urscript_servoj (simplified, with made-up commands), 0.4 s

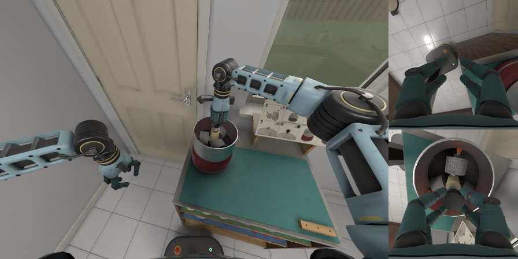R joints 98 22 -96 71 -82 89 -134, 559 -107 1143, 0 -1 -100, 100 3 0, 21, tips 19 -18 130, 19 19 131, -19 20 130, -19 -19 131. L joints 96 76 -103 138 -95 84 32, 335 243 1080, 0 0 -100, 86 -51 1, 26, tips 18 21 131, 19 -21 131, -19 -21 131, -19 21 131. Torso joints 843. Base. Camera 134 1 1543, 68 -1 -73, -1 -100 0
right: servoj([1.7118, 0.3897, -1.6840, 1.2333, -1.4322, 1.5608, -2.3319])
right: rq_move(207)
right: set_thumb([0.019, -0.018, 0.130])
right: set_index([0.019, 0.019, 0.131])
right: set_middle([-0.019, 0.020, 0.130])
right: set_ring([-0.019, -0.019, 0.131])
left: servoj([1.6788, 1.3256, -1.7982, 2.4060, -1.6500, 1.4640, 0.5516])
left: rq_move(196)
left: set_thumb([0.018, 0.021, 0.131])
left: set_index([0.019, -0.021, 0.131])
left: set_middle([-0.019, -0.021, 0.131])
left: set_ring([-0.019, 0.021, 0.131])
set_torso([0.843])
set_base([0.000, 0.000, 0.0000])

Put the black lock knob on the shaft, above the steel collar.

right: servoj([1.7002, 0.3896, -1.6887, 1.2332, -1.4399, 1.5484, -2.3325])
right: rq_move(242)
right: set_thumb([0.018, -0.009, 0.127])
right: set_index([0.021, 0.002, 0.125])
right: set_middle([-0.017, 0.004, 0.124])
right: set_ring([-0.017, -0.003, 0.125])
left: servoj([1.6784, 1.3230, -1.7982, 2.4028, -1.6494, 1.4637, 0.5509])
left: set_middle([-0.019, -0.022, 0.131])
left: set_ring([-0.019, 0.022, 0.131])
set_base([0.000, 0.000, 0.0002])
